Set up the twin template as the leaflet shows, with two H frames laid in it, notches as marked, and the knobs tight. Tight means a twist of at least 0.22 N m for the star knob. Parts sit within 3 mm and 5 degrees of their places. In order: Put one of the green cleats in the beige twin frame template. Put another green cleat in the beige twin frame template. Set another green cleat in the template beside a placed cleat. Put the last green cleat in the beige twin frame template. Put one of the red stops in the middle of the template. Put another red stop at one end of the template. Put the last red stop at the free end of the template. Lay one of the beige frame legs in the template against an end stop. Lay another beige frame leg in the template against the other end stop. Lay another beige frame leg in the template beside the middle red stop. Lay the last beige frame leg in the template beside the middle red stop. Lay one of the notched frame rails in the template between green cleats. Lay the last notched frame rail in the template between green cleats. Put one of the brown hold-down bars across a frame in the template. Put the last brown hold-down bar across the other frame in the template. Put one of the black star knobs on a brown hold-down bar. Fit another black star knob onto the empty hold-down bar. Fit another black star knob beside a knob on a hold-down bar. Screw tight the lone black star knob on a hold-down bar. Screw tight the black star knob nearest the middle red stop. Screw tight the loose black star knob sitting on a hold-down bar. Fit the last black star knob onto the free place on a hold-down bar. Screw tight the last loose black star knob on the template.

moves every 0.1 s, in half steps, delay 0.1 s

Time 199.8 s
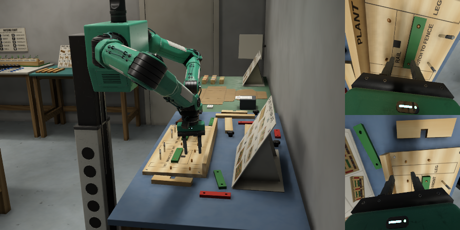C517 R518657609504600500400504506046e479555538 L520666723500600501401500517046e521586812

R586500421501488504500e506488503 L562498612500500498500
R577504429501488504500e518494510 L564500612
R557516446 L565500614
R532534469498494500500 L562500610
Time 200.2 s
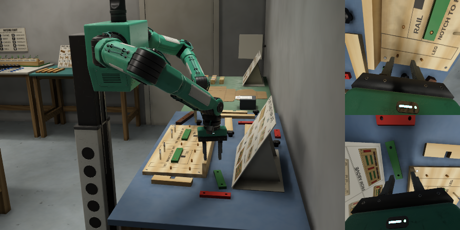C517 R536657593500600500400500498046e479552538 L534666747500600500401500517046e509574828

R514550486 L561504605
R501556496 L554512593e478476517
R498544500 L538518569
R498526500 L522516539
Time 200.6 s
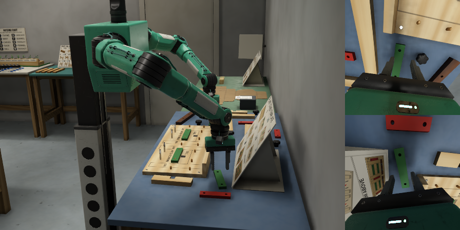C517 R541666588500600500400500495046e483557540 L547668769500600500401500517046e500567835

L506514517
L501506506
hold
hold
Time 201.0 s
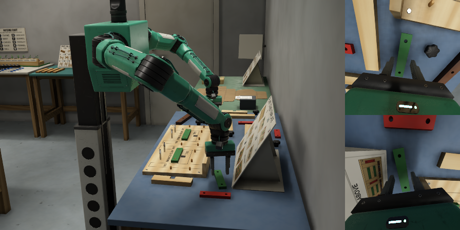C517 R541670588500600500400500495046e484559541 L550671774500600500402500517046e499567835

R498500500
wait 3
R498498498 L498498498
L500498498
hold
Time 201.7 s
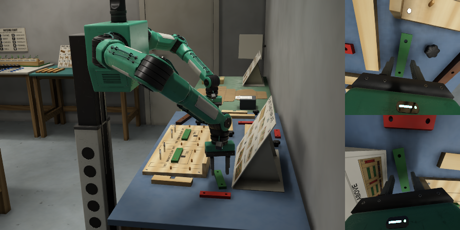C517 R541670588500600500400500495046e484559541 L550671774500600501401500517046e500567835

R498498498
hold
hold
R496510503 L496508501
R496520503 L496518503498500500500
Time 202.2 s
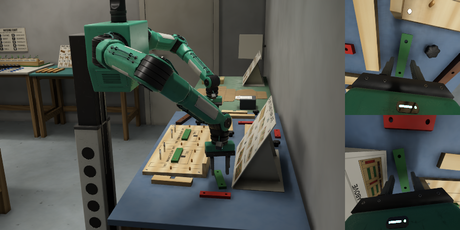C517 R541670588500600500400500495046e483559541 L550671774500600501401500517046e500567835

R498528502 L496526503
R500528500500502500500 L498528500
R498518500 L498518500
hold
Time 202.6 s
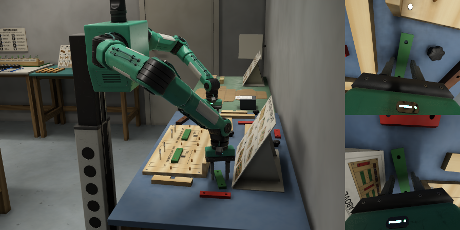C517 R541676589500600500400500496046e485562542 L550677775500600500401500517046e501569834

hold
R498498498502500500469 L496498499500500500470
hold
R498500498500500500500
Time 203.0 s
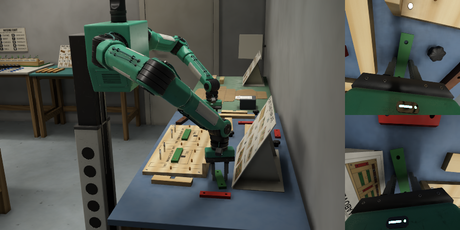C517 R541676589500600500400500496029e485562542 L550677775500600500401500517029e501569834

hold
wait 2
R498490500 L500488500
R498478500 L498474500
R498456500 L498452500
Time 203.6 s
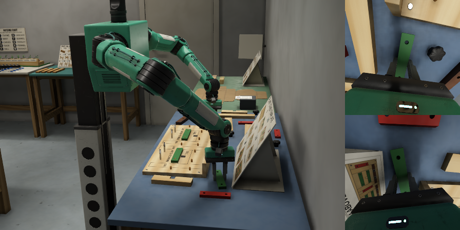C517 R541676589500600500400500496029e485562542 L550676775500600500401500517029e501569834

R496440501 L496434499
R498430500e488462490 L495424491
R495434505 L491428477
R489444522500502500500 L483448448
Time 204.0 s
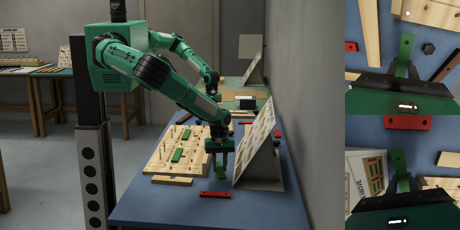C517 R541665589500600500400500496029e482556540 L550664774500600500401500517029e497565837

R478462545500506500500 L472472415
R464480574500510500500 L464488390e561522461
R451492600500512500500 L460496376e575530447
R443498613500512500500 L458498373
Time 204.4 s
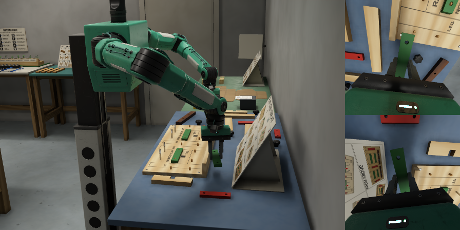C517 R537656598500600500400500500029e482553540 L545657758500600500401500517029e503566833

R442500617502514500500e554518539 L458500373500500500500
R442500619502514500500e561522548 L458510373
R443504615502514500500e562528552 L458524373
R451516600502512500500e556540555 L461538380
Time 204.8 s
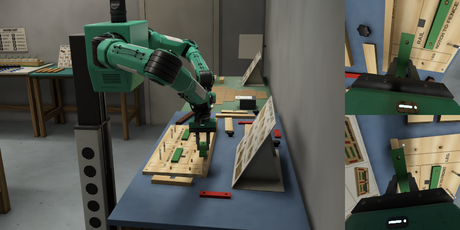C517 R525656622500600500400500509029e493556547 L537657731500600500401500517029e520575818

R461528578500510502500e547542550 L467546396
R474540548e532540538 L476538431
R487542522500502500500e515532520 L485522464
R495532505e503524510 L492508487
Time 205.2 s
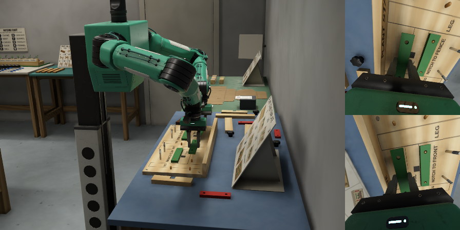C517 R517662639500600500401500516029e503564558 L530666709500600500401500517029e530587799

R496518501e500512502 L497502496
Re500504502
R498502500
L498498500
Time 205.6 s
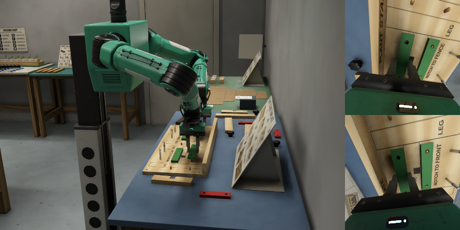C517 R517667639500600500401500517029e503568559 L530668708500600500401500517029e531588797

hold
hold
R498502500 L498502502
R500506502500502500500 L499506504
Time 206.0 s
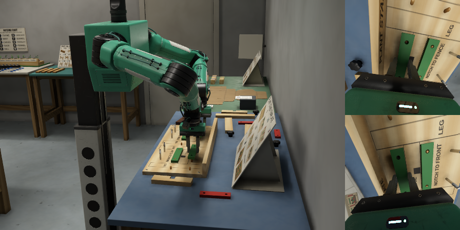C517 R517667639500600500401500517029e503568559 L530668708500600500401500517029e531588797

R498510502 L498508502
R498510502 L498510500
R498510500 L498510500
R498508500 L498510500
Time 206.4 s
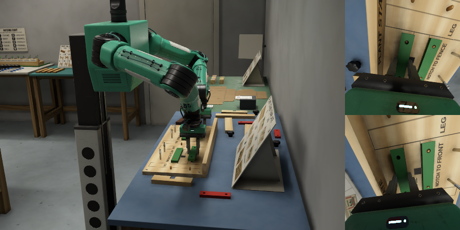C517 R517669640500600500402500517029e503569559 L530670708500600500401500517029e530589797

R498508500 L498508500
R498508500 L498508500
R498508500 L498506500
R498506500500500500515 L498506500500500500515
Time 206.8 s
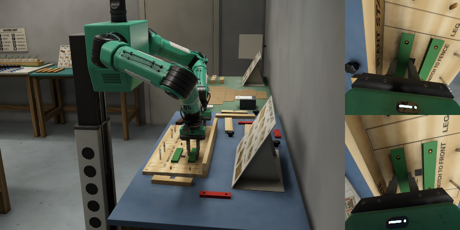C517 R517671640500600500402500517029e503570560 L530672708500600500401500517029e530590797

R498502500500500500511 L498502500500498500511
L498500500
hold
hold
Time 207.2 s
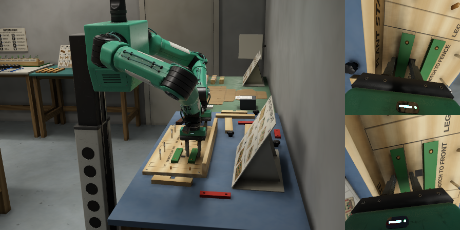C517 R517672640500600500402500517040e503571560 L530673708500600500401500516040e530590797

hold
R498492500 L498492500
R498482500 L498482500
R498466500 L498464500
R498452498500500498505e501466490 L500452500
R499444496500502498500 L508444501
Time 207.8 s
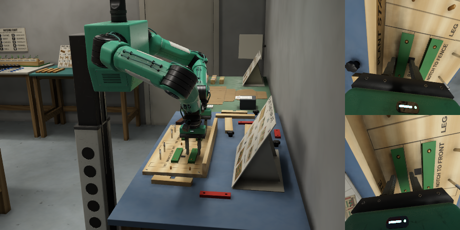C517 R517669640500600500402500517040e503569559 L530669708500600500401500516040e530589798

R499446490500506500500 L520446501500502498500
R505458465500520502500 L555458504
R513474434500536500500 L588472508499500496500
R518488400502552500500 L614486508499500494500e514470496
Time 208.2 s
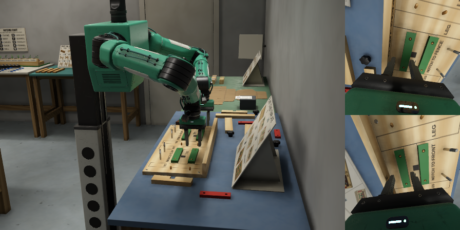C517 R518658636500600500403500524045e500562555 L536659709501600499401501517040e532583799

R523496376502566500500 L631492510499502492500e516474488
R523498365500572500500 L633496510499502492500e518482481
R523498365498572500500 L633498512499500492500e517488477
R525498365500572500500 L635498513499500492500
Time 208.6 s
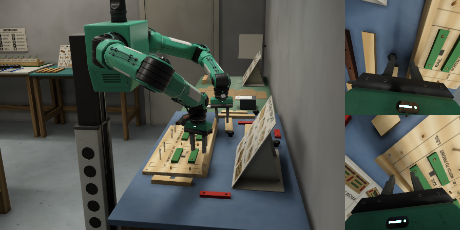C517 R522657612500600501423500563045e482559540 L562657711505600499402505518040e535578798

R526500367500572500500e429488466 L635498513499500492500
R523504365500572500500e438494474 L633502512499502492500
R525510365498572498500e449500481 L635510513499502492500
R524526371498570498500e466506489 L635524511499500492500
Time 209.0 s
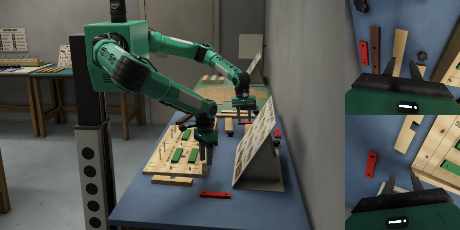C517 R528657584500600501466499594045e465557532 L591657713509600498402510518040e539577791

R522542382500564500500e485512496 L633540512499500490500
R516548413500548500500e505518503 L625548511
R511548446498530500500e513520506 L611548511499500492500
R505532477498514498500e515512506 L574534508
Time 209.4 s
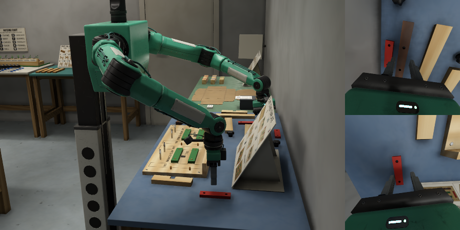C517 R533665559500600501511499599045e460559530 L619665716514599498403514518040e544581775

R499518496 L535520507
L513506504
hold
hold
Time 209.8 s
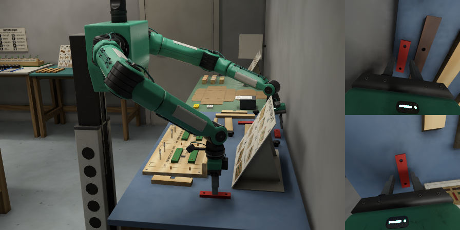C517 R534670556500600500517500599045e461561531 L630670717516599497403516518040e545584764

L498500500500500498500
hold
L496498503
hold
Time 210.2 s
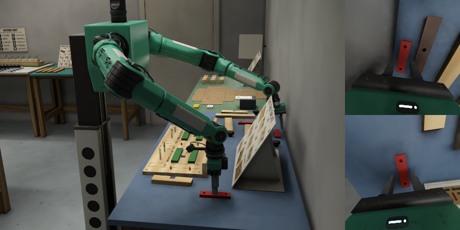C517 R534670556500600500517500599045e461561531 L630670716517599497403517518040e545584763

hold
hold
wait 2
R499496504 L497498505
hold
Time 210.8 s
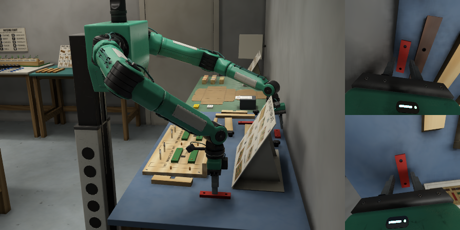C517 R534670556500600500517500599045e461561531 L630670716517599497403517518040e545584764

hold
hold
hold
R498502502 L498502502
R499506504 L498506502500502500500
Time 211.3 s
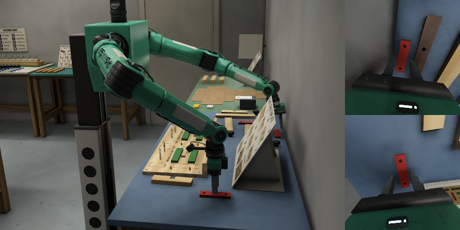C517 R534670557501600500517500599045e461561531 L630670717517599497403517518040e545584764

R497510505 L498510502
R496510503 L498510502
R496508503 L498510500
R498506502 L498508500
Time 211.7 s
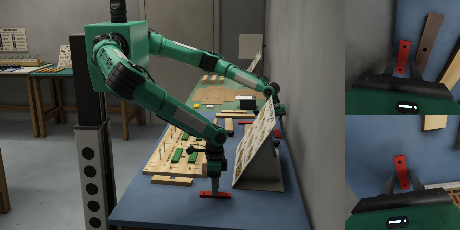C517 R534673557500600500517500599045e462562531 L630673717516599497403517519040e545585763

R498508502 L498508502
R498508502 L500508502
R498508502 L500510502
R498508502 L500508502
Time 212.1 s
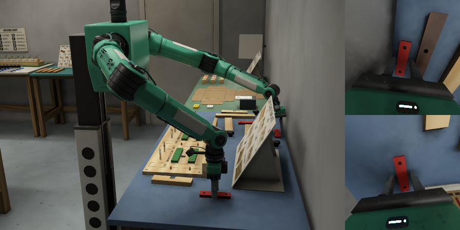C517 R533675557500600500517500599045e463563532 L630675717517599497403517519040e544586761

R498506502 L498506502
R498504502 L498504502
hold
hold
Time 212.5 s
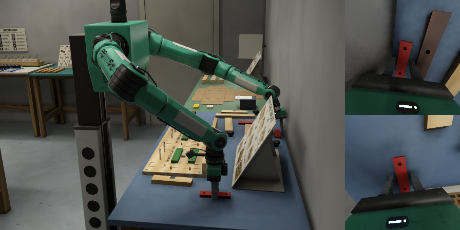C517 R533677557500600500517500599045e464563532 L631677717517599497403517519040e544588759

L496498503
R498496502500502500470 L496498503500500500475
hold
R498498502500500500500
R498498502
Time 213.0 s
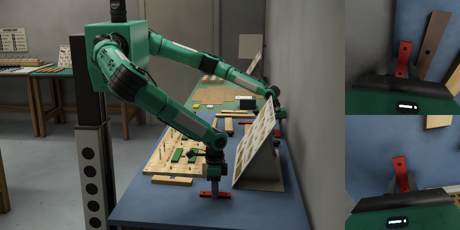C517 R533676557500600500518500598028e464564532 L631677717516599497403517519029e544588759

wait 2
L496494503
L496488503
L494474501
L486460498500496500500
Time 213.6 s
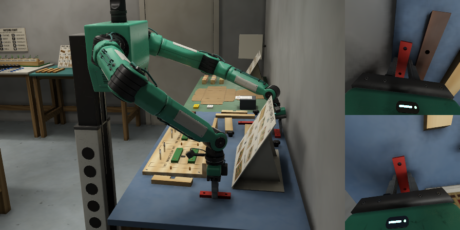C517 R533676557500600500517500598028e464564532 L630676717517599497403517519029e544587760

L458450490500484502500
L428446478499472504500e500470557
L399446468499462504500e495468563
L382446462499456504500e493476553
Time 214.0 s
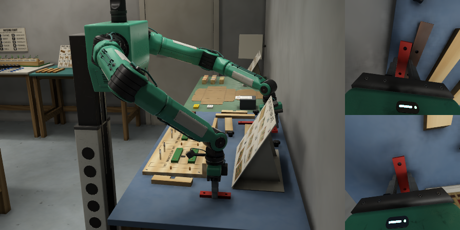C517 R534676557500600500517500598028e464564532 L623667714516599499402516509029e544582770

L371454458499450506500e491486540
L371462458499450506500e493498523
L371478458499450506500e495506509
L373490457501450504500
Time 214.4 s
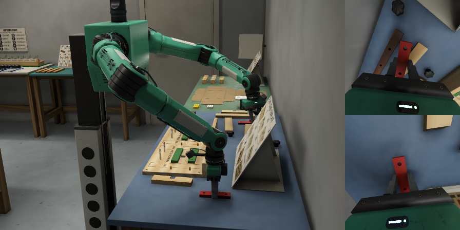C517 R533676557500600500517500598028e464564532 L597657705514599503404514475029e543578780

L373498457501450504500
L371500458501450504500
L371500458502450502500
L369500456502450502500e499534464
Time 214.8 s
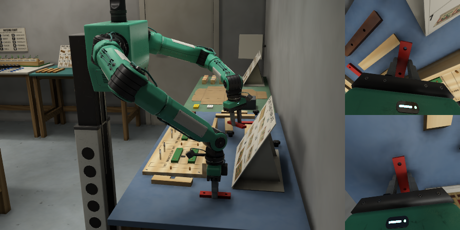C517 R533676557500600500517500598028e464563532 L571656696510599507419513443029e541583780

L375500457502450502500e498536458
L373500457502450500500e495544450
L373500457504450499500e492550445
L375500459504450499500e487552439
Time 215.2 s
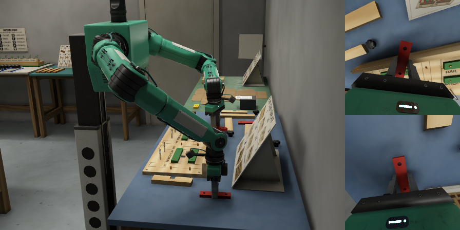C517 R533676557500600500517500598028e464564532 L545656686507599512445514418029e540591772

L381502460504454497500e483554436
L392504465504458497500e489538437
L424514476502470498500e499512452
L458522488502484500500e500504472
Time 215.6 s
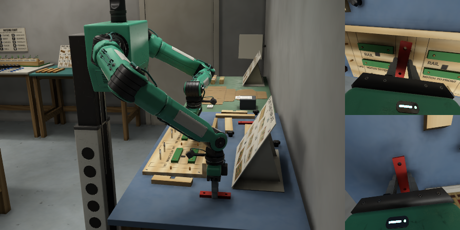C517 R533676557500600500517500598028e464564532 L520656678504598517476517405029e538601759

L483530496500492500500e494510489
L494534503
L498532502
L498528502
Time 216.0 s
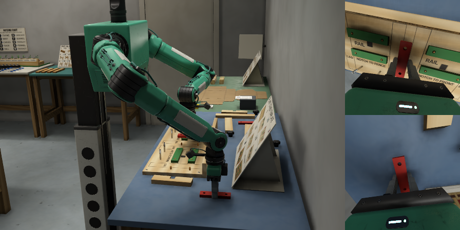C517 R534676557500600500517500598028e464564532 L514663676503598518484518403029e537603756

L500518502
L498508502
hold
hold
